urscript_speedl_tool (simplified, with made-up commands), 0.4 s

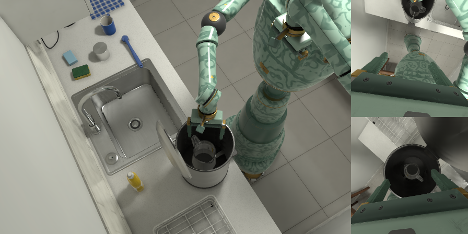R 43 1222 453, -4 95 -30, -99 -1 10, 110. L 278 885 588, 0 100 0, -49 0 87, 110. Camera 1678, -5 92 40, 100 6 0

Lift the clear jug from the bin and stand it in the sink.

right: speedl(in_tool([-0.032, 0.000, 0.098, 0.00, 0.00, 0.00]), a=5)
right: rq_move(0)
left: speedl(in_tool([0.001, 0.001, 0.101, 0.00, 0.00, 0.00]), a=5)
left: rq_move(0)
